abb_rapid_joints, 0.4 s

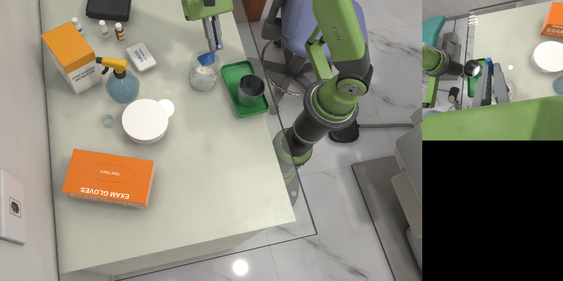R joints 35 35 72 -18 137 -6, 361 -102 199, -12 72 -68, 99 17 0, 7. Camera 575 398 927, -19 -35 -92, -97 22 11
MoveAbsJ [35.0,34.6,72.4,-18.5,136.8,-6.4], vmax, fine, tool0;
g_MoveTo 7.3;

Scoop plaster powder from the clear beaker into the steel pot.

MoveAbsJ [37.8,44.0,72.5,-17.0,140.7,-14.8], vmax, fine, tool0;
g_MoveTo 0.0;
